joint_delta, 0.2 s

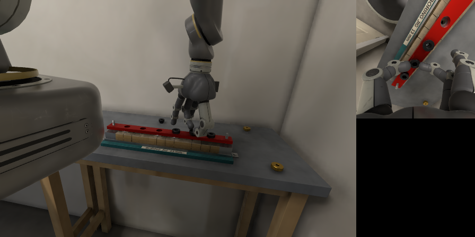R joints 48 28 35 130 -39 33 -47, 450 -106 69, 2 2 -100, 66 75 3, 18, tips 0 -23 158, 30 95 176, 0 18 160, -30 99 175. Torso joints 817. Base. Camera 15 -262 268, 85 41 -33, 45 -89 5

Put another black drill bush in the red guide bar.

R500501499500499498501485t500501500i500500500m500498499r500500500 B500500500
